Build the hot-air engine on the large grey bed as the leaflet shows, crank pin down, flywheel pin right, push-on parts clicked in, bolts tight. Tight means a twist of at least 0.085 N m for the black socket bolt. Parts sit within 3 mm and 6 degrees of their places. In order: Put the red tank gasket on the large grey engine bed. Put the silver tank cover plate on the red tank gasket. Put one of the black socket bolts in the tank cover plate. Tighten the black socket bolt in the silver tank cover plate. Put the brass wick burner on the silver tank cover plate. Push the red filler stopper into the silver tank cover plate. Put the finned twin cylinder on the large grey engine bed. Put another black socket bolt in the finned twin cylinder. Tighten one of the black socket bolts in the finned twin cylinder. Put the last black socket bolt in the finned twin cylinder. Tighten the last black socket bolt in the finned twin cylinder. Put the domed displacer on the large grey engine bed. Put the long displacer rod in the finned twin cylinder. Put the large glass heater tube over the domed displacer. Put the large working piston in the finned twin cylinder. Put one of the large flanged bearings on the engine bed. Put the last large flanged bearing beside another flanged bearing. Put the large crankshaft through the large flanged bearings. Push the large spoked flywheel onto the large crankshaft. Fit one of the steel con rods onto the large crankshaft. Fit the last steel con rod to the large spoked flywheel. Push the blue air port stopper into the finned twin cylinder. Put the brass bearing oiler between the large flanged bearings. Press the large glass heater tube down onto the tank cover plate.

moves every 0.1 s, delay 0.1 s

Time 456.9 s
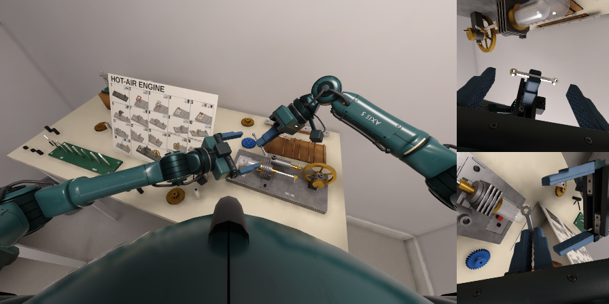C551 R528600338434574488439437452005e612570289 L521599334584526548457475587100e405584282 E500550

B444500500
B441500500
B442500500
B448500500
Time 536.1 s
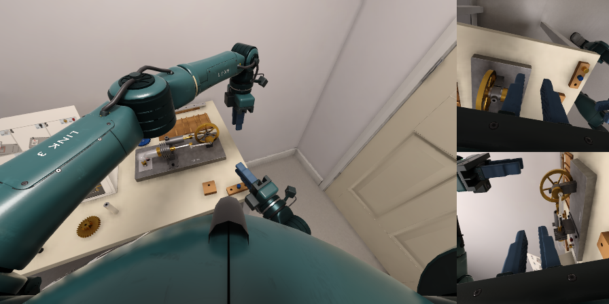C550 R513608323442492581498600508017e588611218 L512604364494599490534492406024e472545309 E500550

B534480499
B535479499
B528484499
B514492500
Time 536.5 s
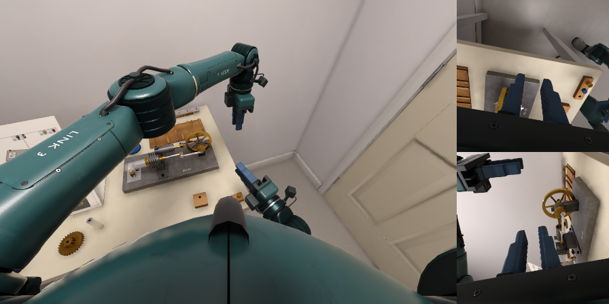C551 R513608323442492581498600508017e587611217 L512604364494599489534492406024e471545308 E500550

hold
hold
hold
hold
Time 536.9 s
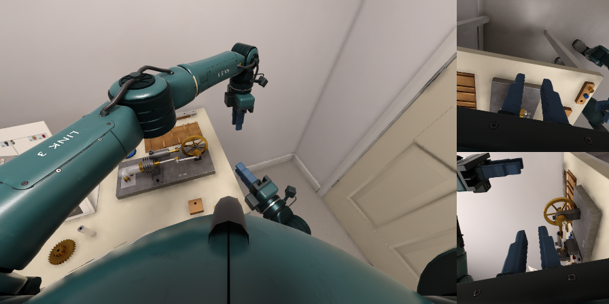C550 R513608323442492581498600508017e588611218 L512604364494599490534492406024e472545309 E500550

hold
hold
hold
B499498508
B497494524
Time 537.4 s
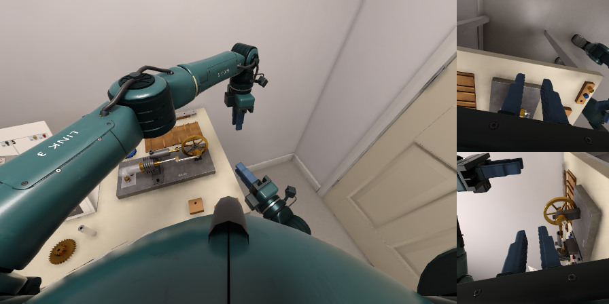C550 R513608323442492581498600508017e588611218 L512604364494599490534492406024e472545309 E500550

B496490541
B495488551
B494488552
B495490543
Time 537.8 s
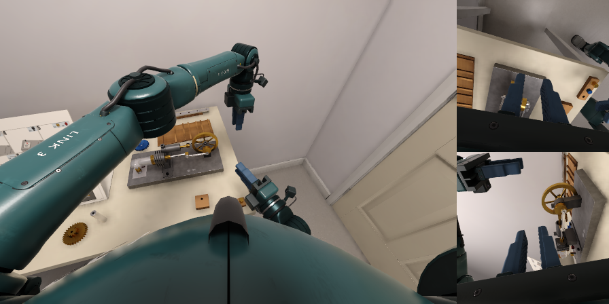C550 R513608323442492581498600508017e588611218 L512604364494599490534492406024e472545309 E500550

B497494527
hold
hold
hold
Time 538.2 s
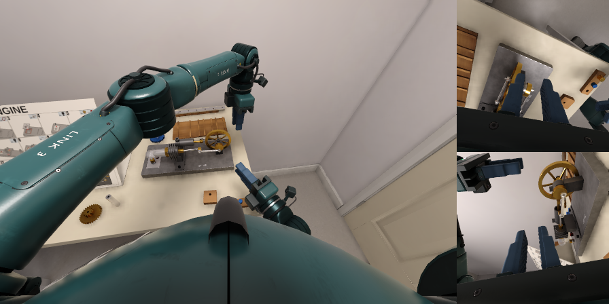C550 R513608323442492581498600508017e587611218 L512604364495599490534492406024e472545309 E500550

hold
hold
B500499503
B498497515
B496493531
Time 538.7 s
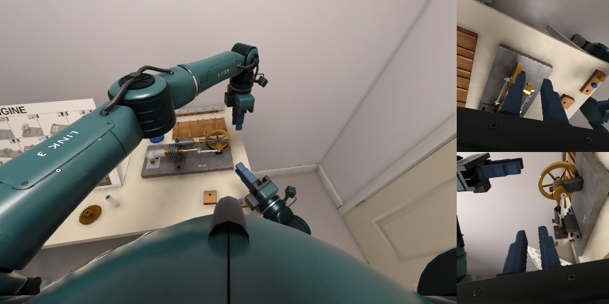C550 R513608323442492581498600508017e588611218 L512604364494599490534492406024e472545309 E500550

B496491540
B497492535
B498495520
hold
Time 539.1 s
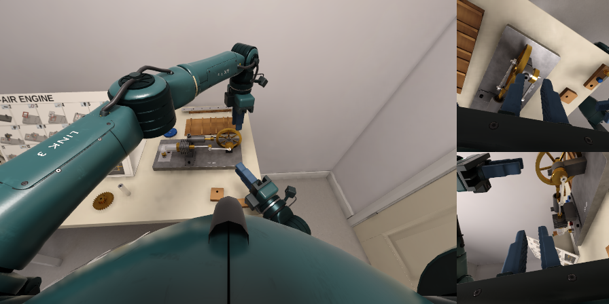C550 R513608323442492581498600508017e588611218 L512604364494599490534492406024e472545309 E500550

hold
hold
hold
hold
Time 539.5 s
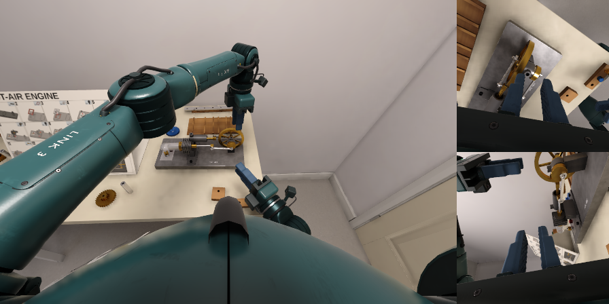C550 R513608323442492581498600508017e588611218 L512604364494599490534492406024e472545309 E500550

B500499500
B500493502
B500485504
B499478506
B499475506
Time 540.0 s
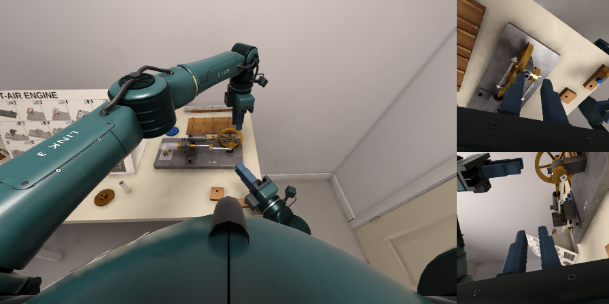C550 R513608323442492581498600508017e588611218 L512604364495599490534492406024e472545309 E500550

B500476506
B500481505
B500489503
hold
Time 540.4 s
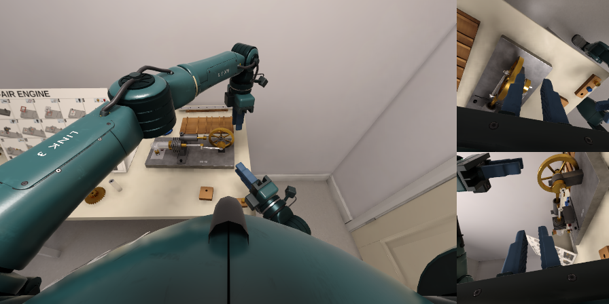C550 R513608323442492581498600508017e587611218 L512604364494599490534492406024e472545309 E500550

hold
hold
hold
hold
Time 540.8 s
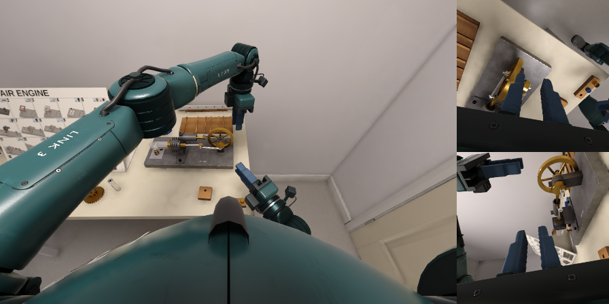C550 R513608323442492581498600508017e588611218 L512604364494599490534492406024e472545309 E500550

hold
hold
B500498501
B500492502
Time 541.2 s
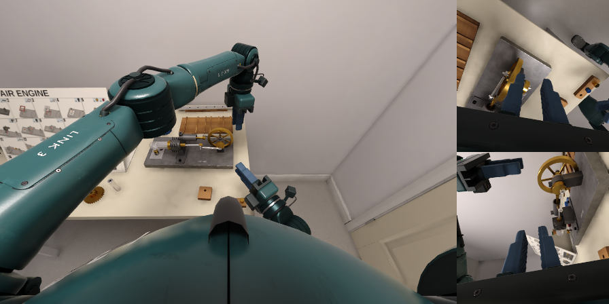C550 R513608323442492581498600508017e588611218 L512604364494599490534492406024e472545309 E500550

B500485503
B500482504
B500485503
hold
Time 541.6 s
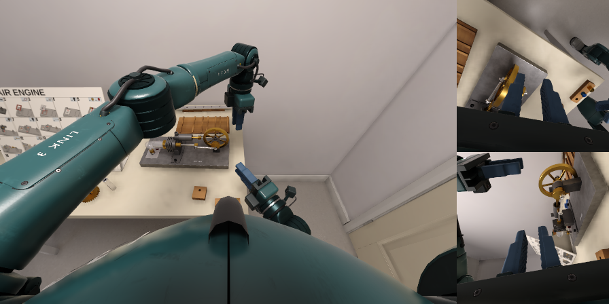C550 R513608323442492581498600508017e586611218 L512604364494599490534492406024e471545309 E500550

hold
hold
hold
hold
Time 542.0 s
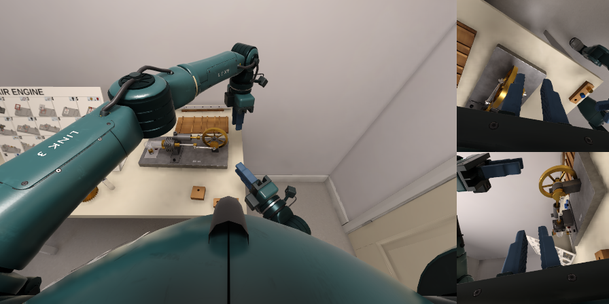C550 R513608323442492581498600508017e588611218 L512604364494599490534492406024e472545309 E500550

hold
hold
B500501499
B500505492
B501513479
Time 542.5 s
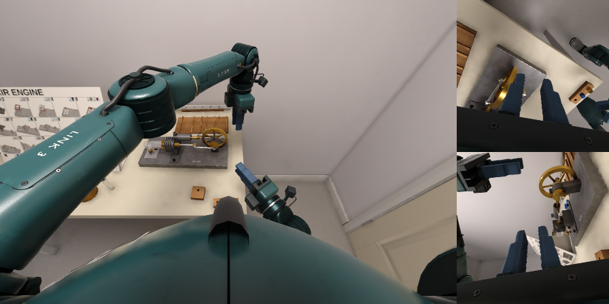C550 R513608323442492581498600508017e588611218 L512604364494599490534492406024e472545309 E500550

B502521467
B503526459
B503528455
B503527455
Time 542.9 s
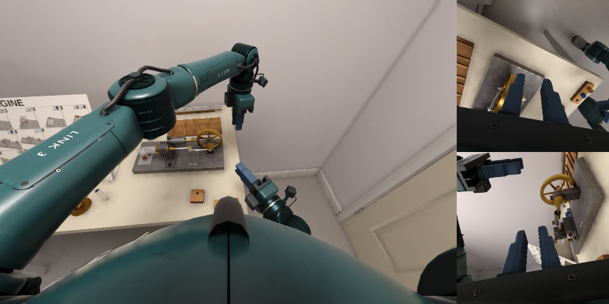C550 R513608323442492581498600508017e589611219 L512604364494599490534492406024e472545308 E500550

B502524461
B502518472
B501509485
hold
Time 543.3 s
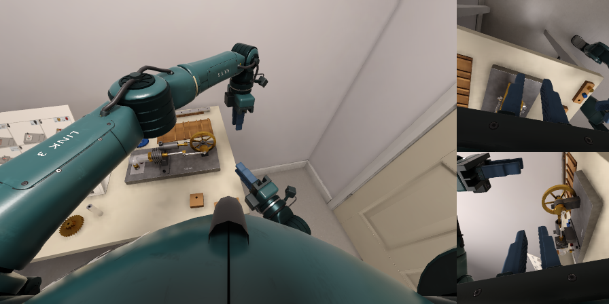C550 R513608323442492581498600508017e589611218 L512604364494599490534492406024e472545308 E500550

hold
hold
hold
hold
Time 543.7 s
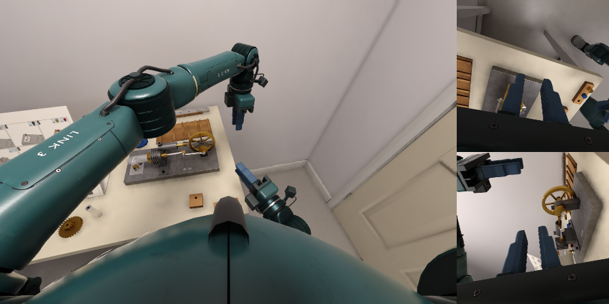C550 R513608323442492581498600508017e588611218 L512604364494599490534492406024e472545309 E500550

hold
B500501499
B500505492
B501513480
B502519470
B502520468
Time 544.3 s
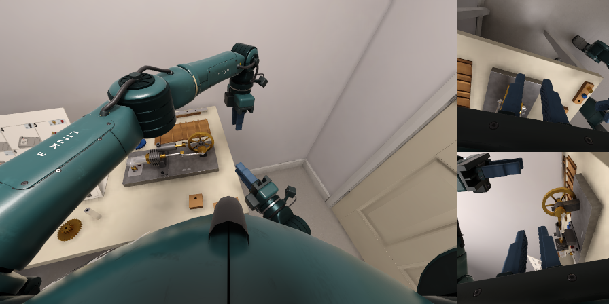C550 R513608323442492581498600508017e587611218 L512604364494599490534492406024e471545309 E500550

B502515476
hold
hold
hold
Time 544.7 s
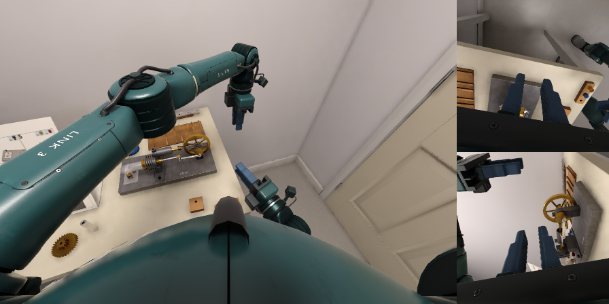C550 R513608323442492581498600508017e588611218 L512604364494599490534492406024e472545309 E500550

hold
hold
hold
hold
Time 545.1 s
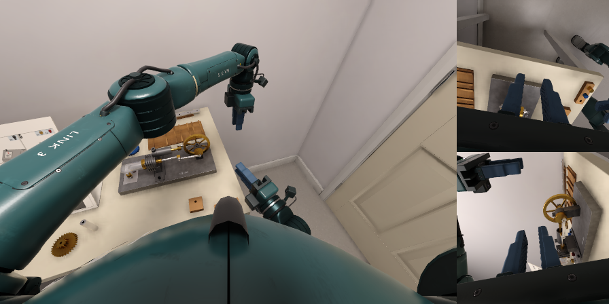C550 R513608323442492581498600508017e588611218 L512604364494599490534492406024e472545309 E500550

B500502496
B501506489
B501509485
B500507489
hold
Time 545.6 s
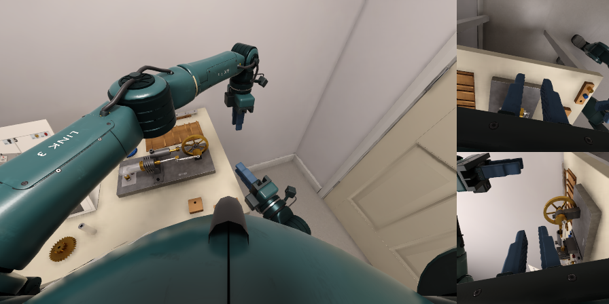C550 R513608323442492581498600508017e588611218 L512604364494599490534492406024e472545309 E500550

hold
hold
hold
hold
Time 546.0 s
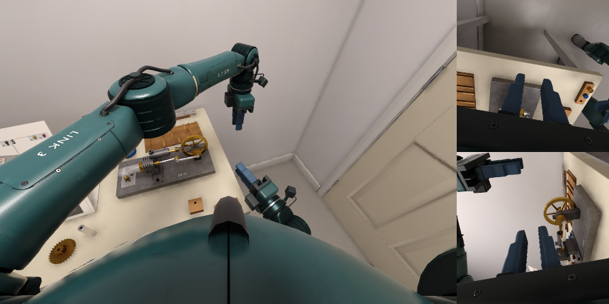C550 R513608323442492581498600508017e588611218 L512604364494599490534492406024e472545309 E500550

hold
hold
B499503500
B496511500
B493519500
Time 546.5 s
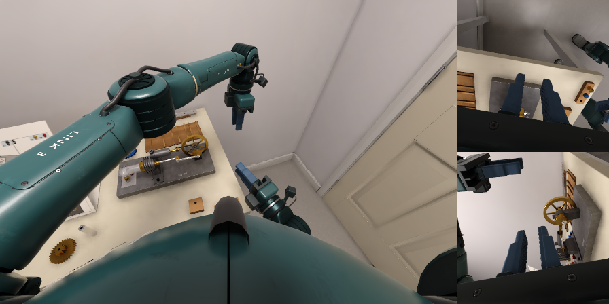C550 R513608323442492581498600508017e588611218 L512604364494599490534492406024e472545309 E500550

B491524500
B491523501
B492518501
B496510500
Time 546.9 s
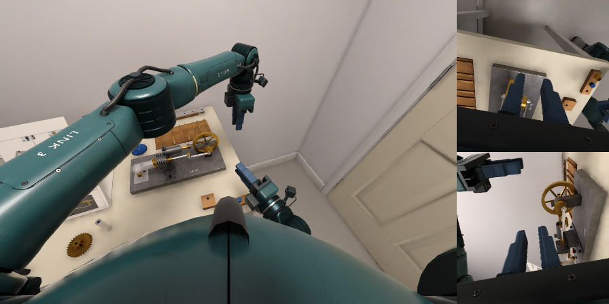C550 R513608323442492581498600508017e589611218 L512604364495599490534492406024e473545309 E500550

hold
hold
hold
hold
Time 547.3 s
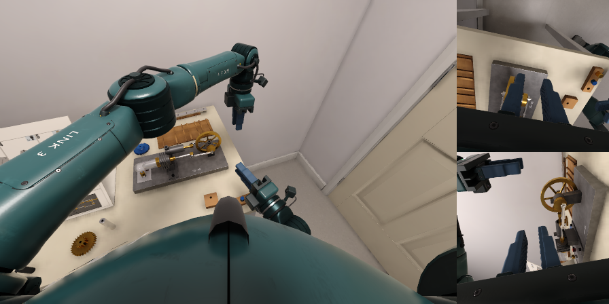C550 R513608323442492581498600508017e587611218 L512604364494599490534492406024e472545308 E500550

hold
hold
hold
B498497500
B493490500
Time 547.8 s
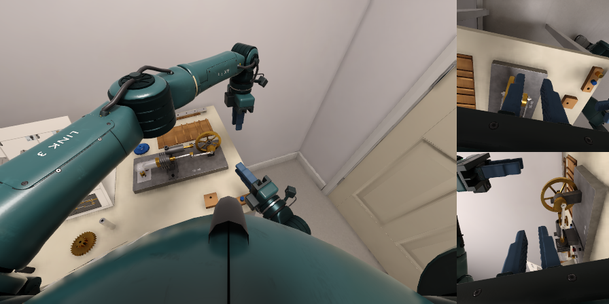C550 R513608323442492581498600508017e588611218 L512604364494599490534492406024e472545309 E500550

B487482500
B483477500
B482476500
B485479500
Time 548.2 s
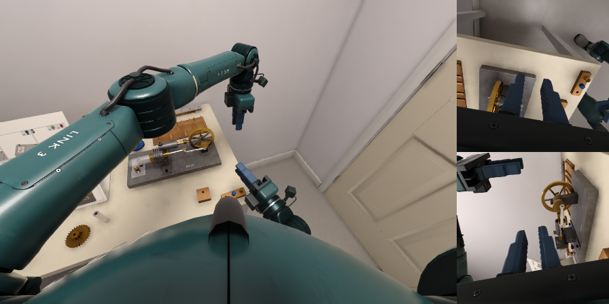C550 R513608323442492581498600508017e586611219 L512604364494599490534492406024e470545310 E500550

B490486500
hold
hold
hold
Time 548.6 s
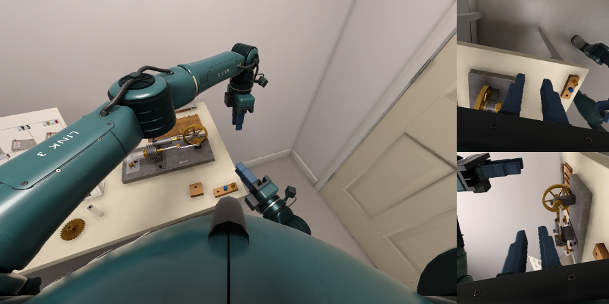C550 R513608323442492581498600508017e587611218 L512604364494599490534492406024e472545309 E500550

hold
hold
hold
hold
R507494500 L494505493500500501506
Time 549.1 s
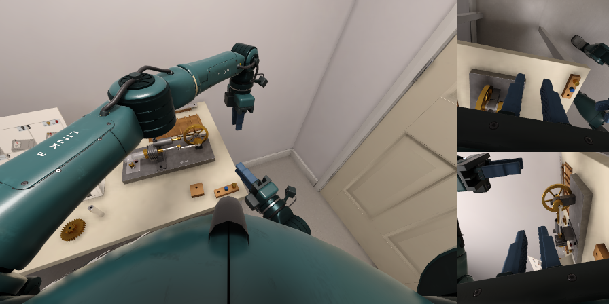C550 R513608323442492581498600508017e588611218 L512604364494599490534492406024e472545309 E500550

R515487500 L487511484500500502500
R522482500 L478517476501499503500
R528478500 L473522469501499505500
R530475500 L470525464500499505500
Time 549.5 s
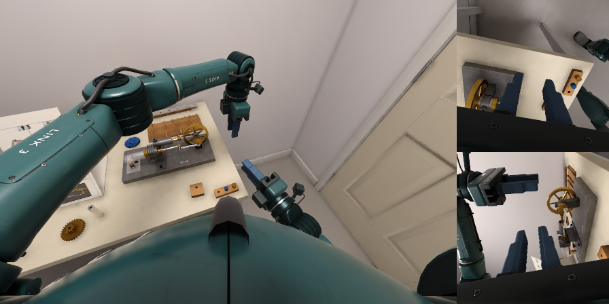C550 R519603323442492581498600508017e593609217 L507609358491599491535494406030e457546312 E500550

R528476500e521487496 L469527461500499505500
R522481500 L469526463500499505500
R517486500 L472524466500499505500
R509492500 L478518474500499504500
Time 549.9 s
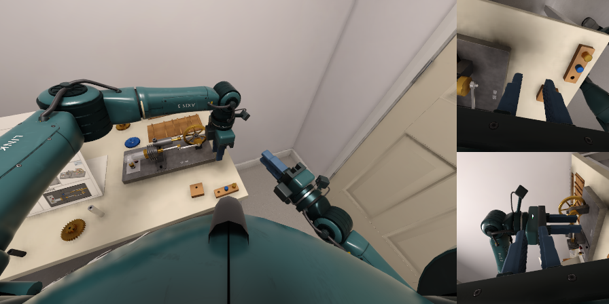C550 R531593323442493581498600508017e603603216 L494620342484598492536498407030e438551311 E500550

L485512482499500503500
L492506491499500502500
L498502497
L501500500500500500500
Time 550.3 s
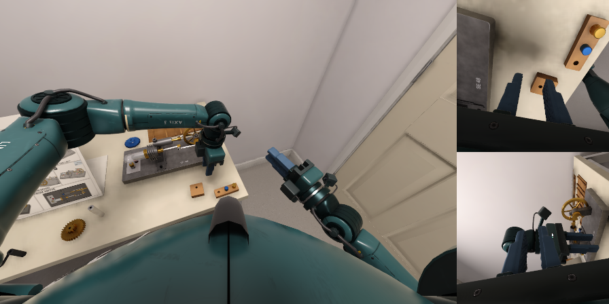C550 R533591323442492581498600508017e605602216 L487626333479598492537500407030e431553309 E500550

hold
L500500500
hold
B499499500
B496493500
B492484500
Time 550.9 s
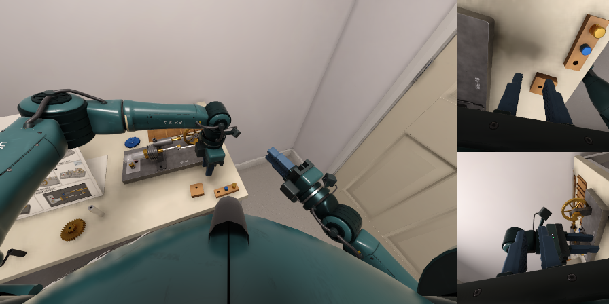C550 R533591323442492581498600508017e605602216 L487626333480598492537500407030e431553309 E500550

B487477500
B484473500
B484472500
B486473500
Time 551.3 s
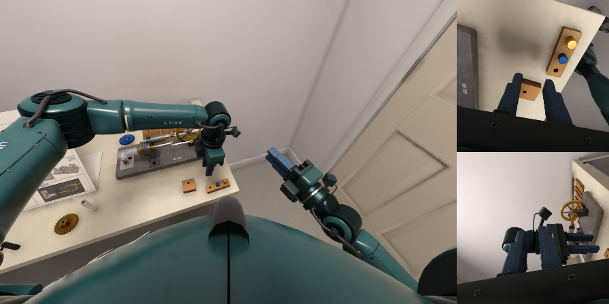C550 R533591323442492581498600508017e605602216 L487626333479598492537500407030e431553309 E500550

R500500501 B488478500
B492485500
hold
hold
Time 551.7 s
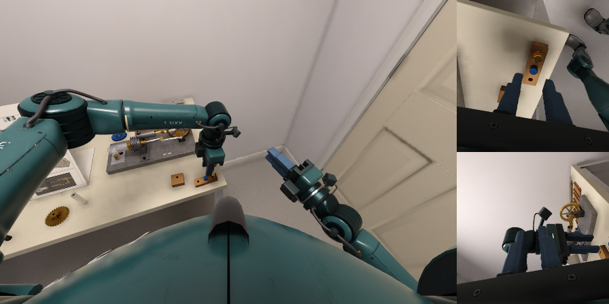C550 R533591324442492581498600508017e605602217 L486626333479598492537500407030e431553309 E500550

hold
R500500500
hold
hold
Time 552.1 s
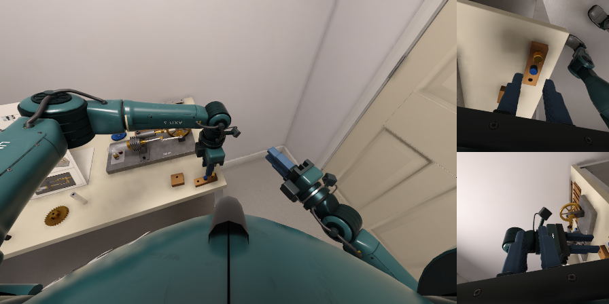C550 R533591323442492581498600508017e605602216 L487626333479598492537500407030e431553309 E500550

hold
L496509498
L493518496500501501500
L493520497
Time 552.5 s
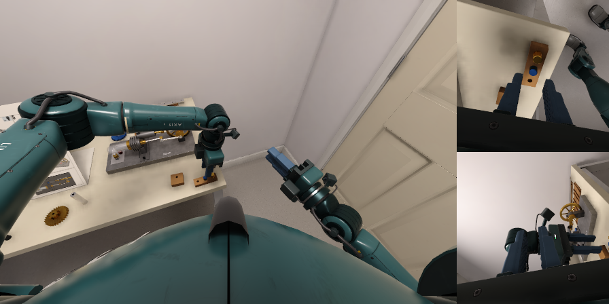C550 R533591323442492581498600508017e605602216 L485629333479597492537500407030e431553309 E500550

L494517498
L496514499
L497513499
L498508499
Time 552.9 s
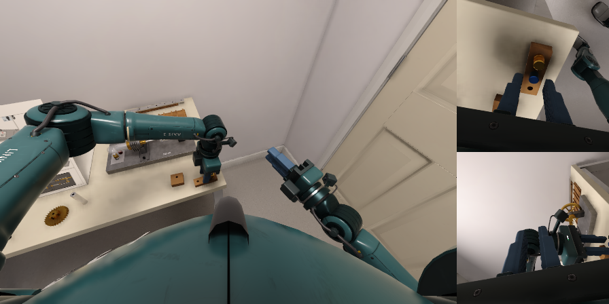C550 R533591323442492581498600508017e605602216 L483636332479597492536500407030e430557308 E500550

hold
hold
L500500500501500500470
hold
L500500500500500500500
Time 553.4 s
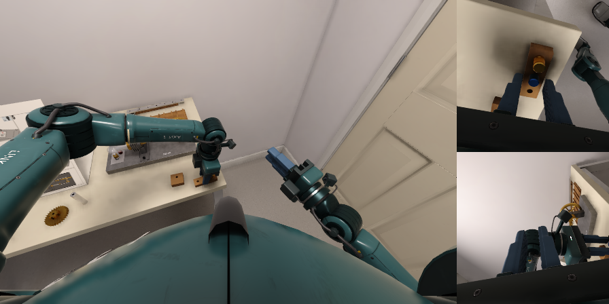C550 R533591323442492581498600508017e605602216 L483637332479597493536501407025e430558308 E500550

hold
hold
hold
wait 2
L500491500
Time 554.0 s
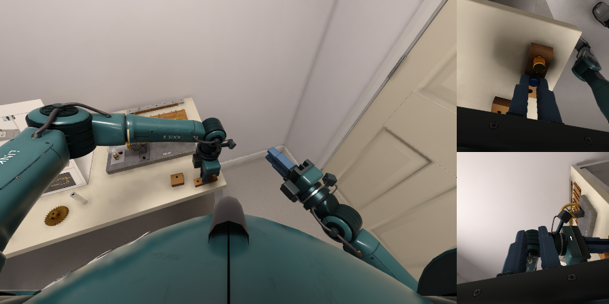C550 R533591323442492581498600508017e605602216 L483637332479597493536501407012e430558308 E500550

L499482501
L497477502
L493476504
L485469510
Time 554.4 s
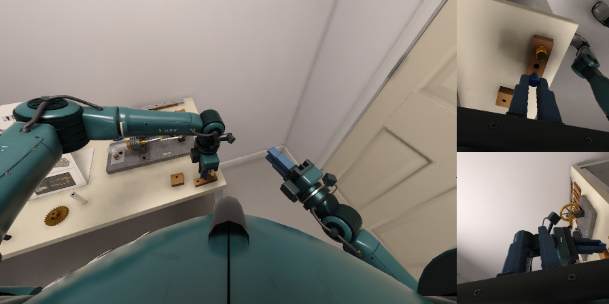C550 R533591323442492581498600508017e605602216 L482630332479597493536501407012e428555308 E500550

L475465515
L465467520499501500500
L458472525
L454479528
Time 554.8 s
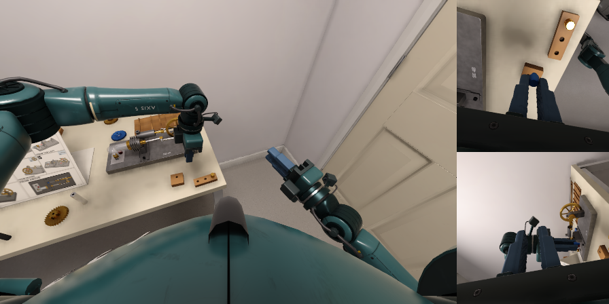C550 R533591323442492581498600508017e605602216 L469615340479597492535500406012e419547306 E500550

L453484528500501500500
L451488529
L450492530
L450496530
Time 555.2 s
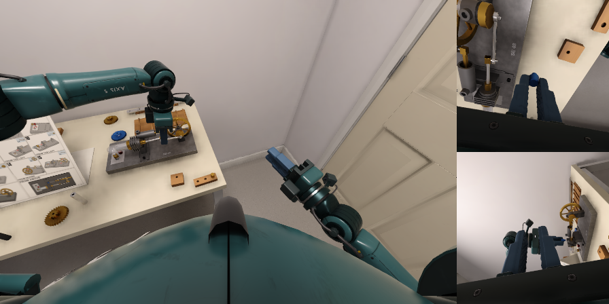C550 R533591323442492581498600508017e605602216 L448608352479597492534500406012e410542302 E500550

L450498530500501500500
L452500529
L456502526501501501500
L466503521501501501500
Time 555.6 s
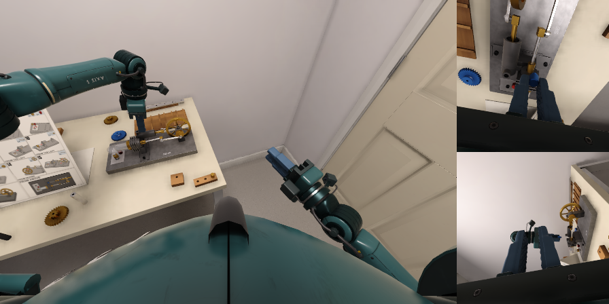C550 R533591323442492581498600508017e605602216 L426608365479597491534499406012e408542301 E500550

L476504515
L487508508
L496511503
L500508501
